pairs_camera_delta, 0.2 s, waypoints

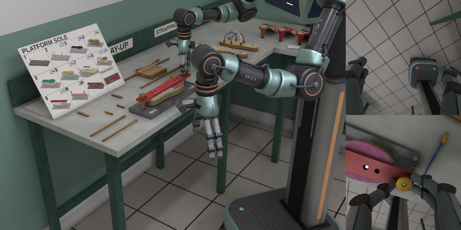R 51 -197 1848, 2 88 47, 21 -46 86, 26, tips 0 -22 146, 12 21 147, -12 21 147. L 90 70 1170, 2 88 47, -31 -44 84, 126, tips 0 75 145, 12 -74 147, -12 -74 147. Base. Camera 1584, -2 -88 -47

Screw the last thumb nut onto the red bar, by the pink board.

R: position x=+1 y=+0 z=+0 rotation rx=-0.5 ry=-26.9 rz=-14.4 grip=+3 thumb thumb_x=+0 thumb_y=-1 thumb_z=+0 index index_x=+0 index_y=+1 index_z=+0 middle middle_x=+0 middle_y=+2 middle_z=+0 | L: position x=+0 y=+0 z=+0 | base forward=+0 left=+0 turn_left=+0.0
